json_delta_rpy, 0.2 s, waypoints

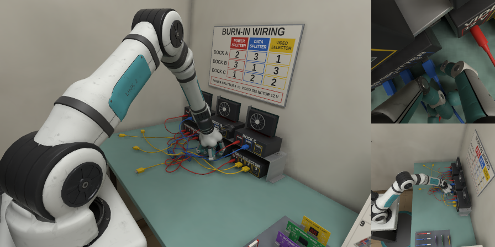R 701 274 826, 49 3 -87, -87 -3 -49, 39, tips 0 28 99, 14 0 146, 16 22 108, -16 22 108, -14 0 146. Base. Camera 51 -343 1305, 56 75 -36, 81 -58 6

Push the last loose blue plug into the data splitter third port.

{"arm": {"position": {"x": 7.3, "y": 0.6, "z": 0.2}, "rotation": {"roll": 0.1, "pitch": 0.1, "yaw": -0.4}, "grip": 0.24, "thumb": {"thumb_x": 0.0, "thumb_y": -0.5, "thumb_z": 0.3}, "index": {"index_x": -11.2, "index_y": -1.0, "index_z": -5.6}, "middle": {"middle_x": 0.1, "middle_y": -0.2, "middle_z": 0.0}, "ring": {"ring_x": -0.3, "ring_y": -0.2, "ring_z": 0.1}, "little": {"little_x": 11.4, "little_y": -0.6, "little_z": -5.2}}}
